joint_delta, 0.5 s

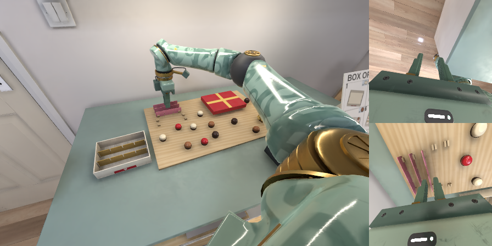R joints 108 51 -93 70 -122 108 -79, 616 -396 877, 1 1 -100, -90 44 0, 16. L joints 95 39 -70 97 131 -131 -103, 551 201 899, 0 -1 -100, -45 -89 1, 38. Torso joints 199. Base. Head -46 42. Camera 188 -61 1239, 51 -54 -67, -72 -69 0

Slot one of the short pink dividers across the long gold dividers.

R494499499487499491492500 L500500500499500500500500 B500500500 E501500
